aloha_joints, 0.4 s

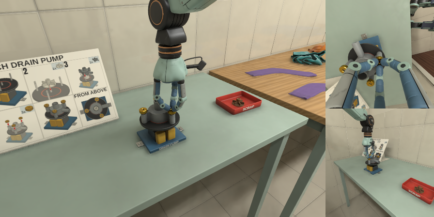R joints -31 17 90 -6 64 -123, 423 250 148, 0 0 -100, -92 40 0, 7, tips 0 -12 147, 10 5 146, -10 5 146. Torso joints 155. Camera -51 311 422, 86 -6 -51, -10 -99 -5
[-0.543, 0.290, 1.575, -0.111, 1.115, -2.147, 0.05, 0.000, -0.012, 0.147, 0.010, 0.005, 0.146, -0.010, 0.005, 0.146, 0.155]

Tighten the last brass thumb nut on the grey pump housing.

[-0.543, 0.299, 1.581, -0.118, 1.107, -1.163, 0.06, 0.000, -0.011, 0.146, 0.010, 0.008, 0.148, -0.011, 0.006, 0.148, 0.155]
